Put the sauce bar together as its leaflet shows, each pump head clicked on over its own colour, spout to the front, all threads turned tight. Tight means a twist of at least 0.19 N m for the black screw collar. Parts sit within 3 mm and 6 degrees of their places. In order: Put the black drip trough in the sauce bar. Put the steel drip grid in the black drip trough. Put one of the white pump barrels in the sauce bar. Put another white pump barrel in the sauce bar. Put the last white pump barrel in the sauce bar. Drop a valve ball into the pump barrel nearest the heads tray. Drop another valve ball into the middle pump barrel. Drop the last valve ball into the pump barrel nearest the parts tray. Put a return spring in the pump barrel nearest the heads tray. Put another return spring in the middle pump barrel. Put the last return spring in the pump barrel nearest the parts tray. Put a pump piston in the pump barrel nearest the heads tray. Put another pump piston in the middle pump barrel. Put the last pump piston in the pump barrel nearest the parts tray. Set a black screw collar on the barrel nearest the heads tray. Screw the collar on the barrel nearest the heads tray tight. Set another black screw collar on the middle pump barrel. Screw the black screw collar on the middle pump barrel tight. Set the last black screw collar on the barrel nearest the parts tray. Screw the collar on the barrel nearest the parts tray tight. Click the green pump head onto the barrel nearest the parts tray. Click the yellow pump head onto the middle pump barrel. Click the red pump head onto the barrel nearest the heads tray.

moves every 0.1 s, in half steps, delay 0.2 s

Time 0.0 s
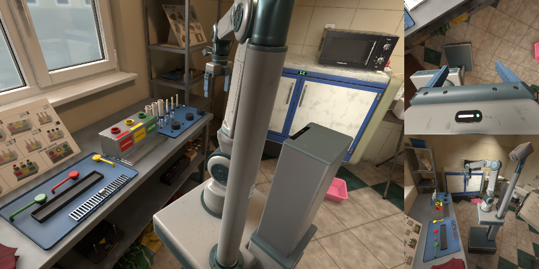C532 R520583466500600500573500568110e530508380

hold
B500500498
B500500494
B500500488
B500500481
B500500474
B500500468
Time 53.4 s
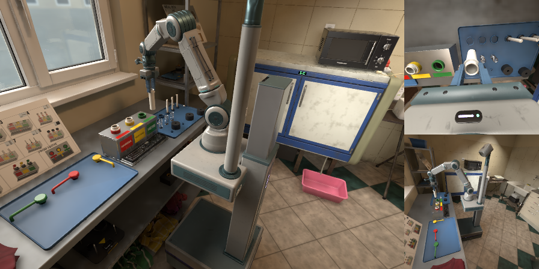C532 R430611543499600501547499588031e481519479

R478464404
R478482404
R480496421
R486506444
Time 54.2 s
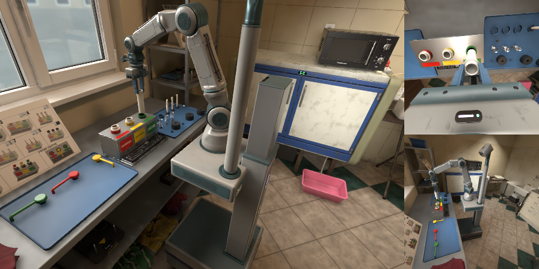C532 R423603515500600501547500588031e490513467

R498510501
R497522502
R498524501
R500522500
R500530500
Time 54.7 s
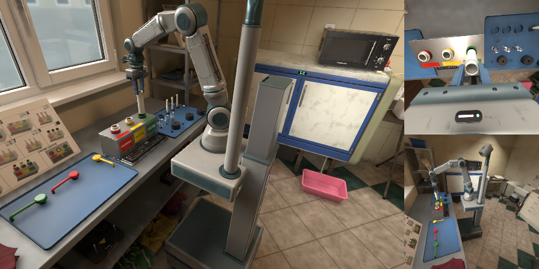C532 R423606515500600500547500588031e489514468

R500542500
R500552500
R500556500
R500558500
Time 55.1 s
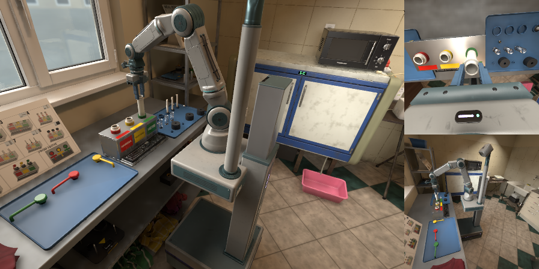C532 R423613515500600500547500589031e486515468

R500558500
R500556500
R500552500
R500538500
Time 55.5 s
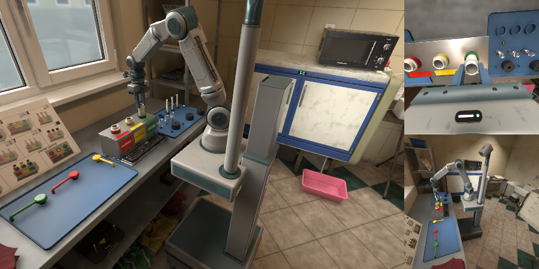C532 R423627515500600500547500588031e479519470

R501522502
R502510499
hold
hold
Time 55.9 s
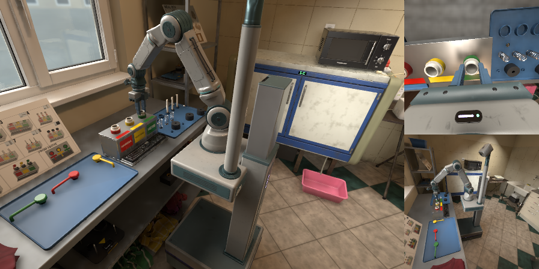C532 R423634515500600501547500588031e476520471

R500500500500500500513
hold
hold
hold
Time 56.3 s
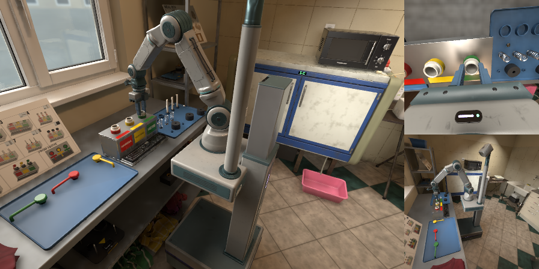C532 R423634515500600501547500588044e476520471

R501490502
R499472503
R507462517e514492495
R517468539
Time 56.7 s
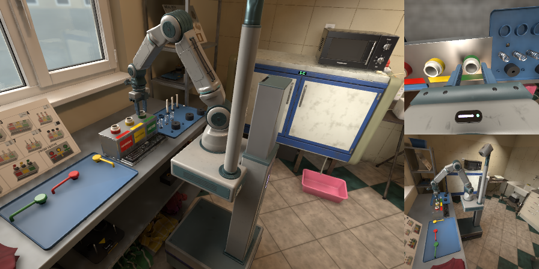C532 R423631515499600501547500588044e477520471

R526482562500500500490
R533494580
R534518581
R530546572499500498500
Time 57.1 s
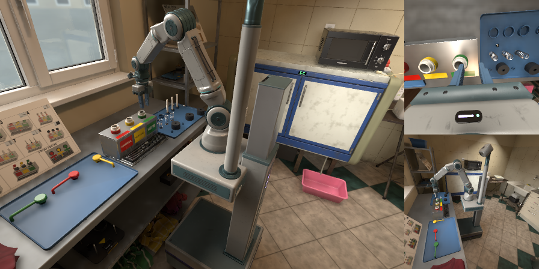C532 R428627527500600501547500588034e479519475

R527568564
R523578559
R522584553
R520586547
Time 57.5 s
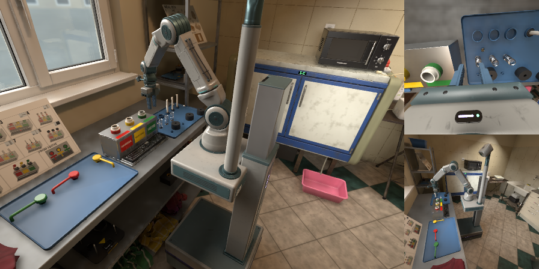C532 R434640542501600500547500588034e472526485

R515576536
R507558522
R504536509
R502516503
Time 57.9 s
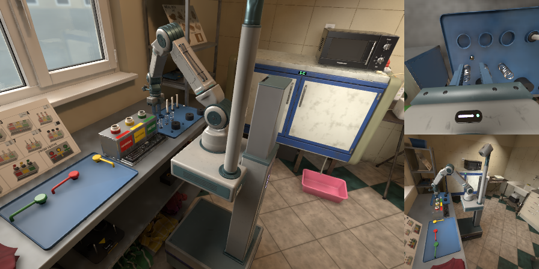C532 R437655549501600500547500588034e467533494

hold
hold
R499516496498502501500
R498534494
